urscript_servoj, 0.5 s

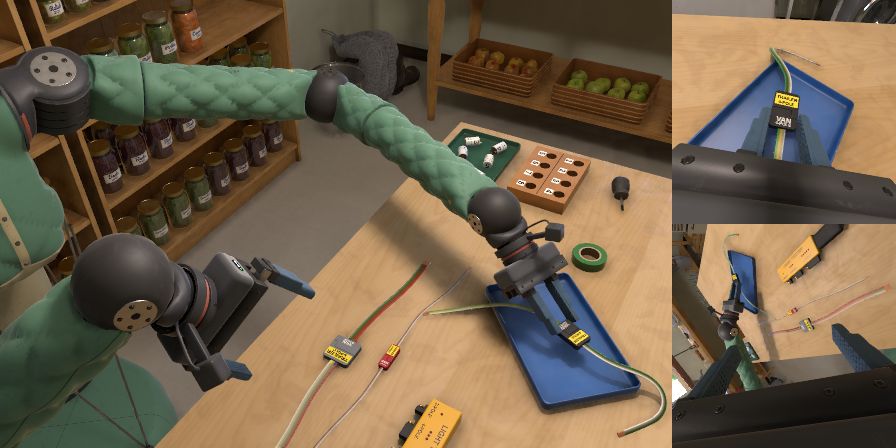R joints 74 17 -49 93 -98 87 80, 824 122 314, 12 63 -77, -17 -75 -64, 110. L joints 60 63 -60 82 -110 36 7, 984 579 56, 80 -16 -58, -21 -98 -1, 32. Torso joints 567. Camera 1231 -161 874, -55 53 -64, 73 69 -5
servoj([1.2987, 0.2963, -0.8581, 1.6275, -1.7068, 1.5100, 1.4008]) # right
rq_move(0) # right
servoj([1.0431, 1.0952, -1.0526, 1.4320, -1.9213, 0.6266, 0.1147]) # left
rq_move(181) # left
set_torso([0.567])

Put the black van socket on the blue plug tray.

servoj([1.0059, 1.0808, -1.0543, 1.4048, -1.9173, 0.5832, 0.1011]) # left
rq_move(255) # left
